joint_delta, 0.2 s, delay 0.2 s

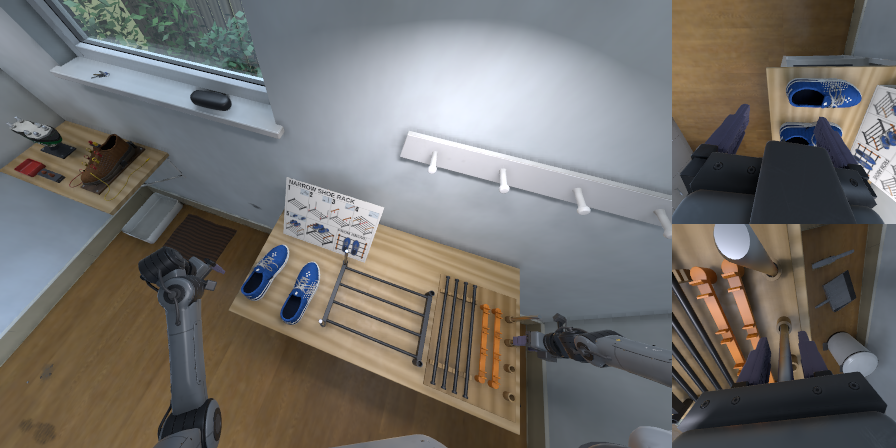R joints 31 77 -114 66 -7 13 -59, 122 -679 875, 0 0 -100, -46 -89 0, 40. L joints 2 9 9 106 26 -111 19, 420 379 1070, 0 0 -100, 78 -62 0, 94. Torso joints 678. Base. Camera 222 -7 1791, 45 -5 -89, -12 -99 0

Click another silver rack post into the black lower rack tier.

R500500500501500499500460 B500500500
